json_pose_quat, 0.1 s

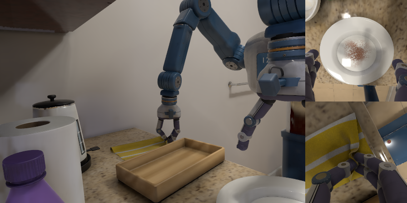R 499 -267 33, -2 -13 -99, -88 47 -4, 0, tips 0 -8 146, 12 4 147, -12 4 147. L 659 225 162, 0 0 -100, 0 -100 0, 126, tips 0 75 145, 12 -74 147, -12 -74 147. Camera 1006 357 302, -57 -81 -14, -81 58 -6
{"right": {"position": [0.499, -0.267, 0.033], "rotation": [0.043, 0.514, -0.855, 0.051], "gripper": 0.000, "thumb": [0.000, -0.008, 0.146], "index": [0.012, 0.004, 0.147], "middle": [-0.012, 0.004, 0.147]}, "left": {"position": [0.659, 0.225, 0.162], "rotation": [0.000, 1.000, 0.000, -0.002], "gripper": 0.126, "thumb": [0.000, 0.075, 0.145], "index": [0.012, -0.074, 0.147], "middle": [-0.012, -0.074, 0.147]}}

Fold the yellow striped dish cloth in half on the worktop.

{"right": {"position": [0.499, -0.267, 0.035], "thumb": [0.000, -0.013, 0.144], "index": [0.012, 0.012, 0.146], "middle": [-0.012, 0.012, 0.146]}, "left": {"rotation": [0.000, 1.000, 0.000, -0.001]}}
